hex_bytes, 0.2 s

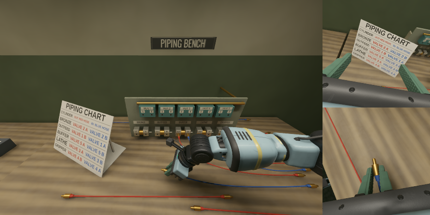R 31 476 275, -48 87 14, 31 1 95, 15. L -516 152 190, 9 55 83, 99 0 -11, 110. Base. Camera 1403, 0 49 87, 100 0 0

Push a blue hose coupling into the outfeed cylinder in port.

85B8A97DD71D803995FFF800800800800800800000800800800
